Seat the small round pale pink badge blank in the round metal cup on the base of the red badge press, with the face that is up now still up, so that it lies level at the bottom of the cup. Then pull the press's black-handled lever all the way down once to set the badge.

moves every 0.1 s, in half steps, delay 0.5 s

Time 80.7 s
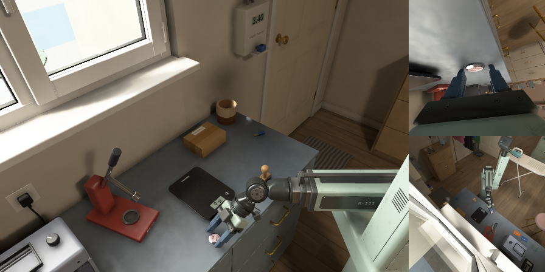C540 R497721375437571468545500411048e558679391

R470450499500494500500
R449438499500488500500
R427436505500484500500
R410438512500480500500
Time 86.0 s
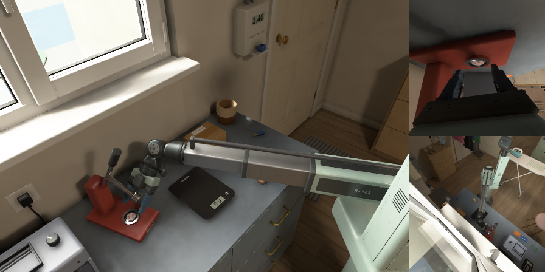C540 R427709401457571444586514451064e475670426

R499386511509496511500
R494384502508496506500
R492386494510494505500
R491390484510492502500
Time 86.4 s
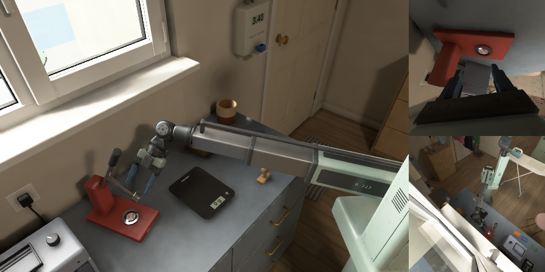C540 R431692410451568446587535465064e483657433

R488394468511488501500
R486408451514480498500
R487432440516474500500
R489462438516472500500
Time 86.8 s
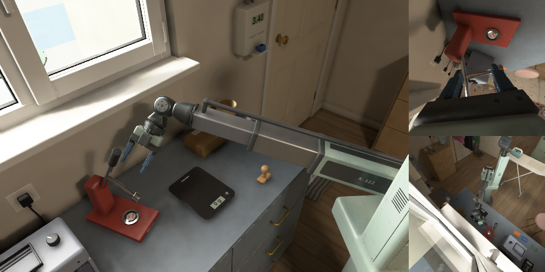C540 R431668412448569450585543471064e485636434

R491488441514472498500
R493502450511476498500
R497510460507480499500
R499512469506484500500
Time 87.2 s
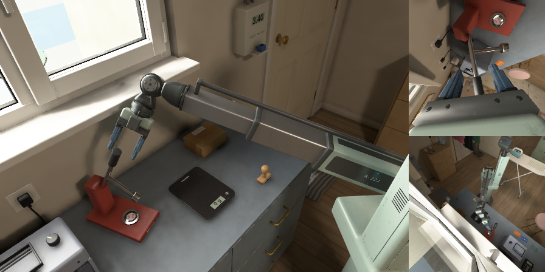C540 R429647404454574451588545485064e480615428

R499510480504488502500
hold
hold
hold
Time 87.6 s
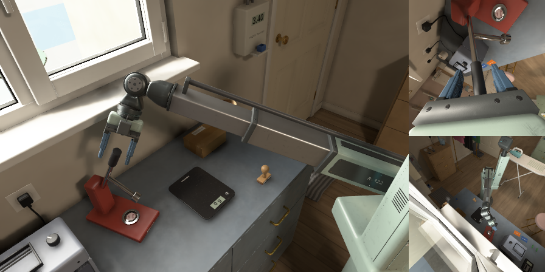C540 R427645393463579450589545506064e472607418

R500500500500500500460
R500500500502500499460
R500500500502500499460
R500500500500500500460
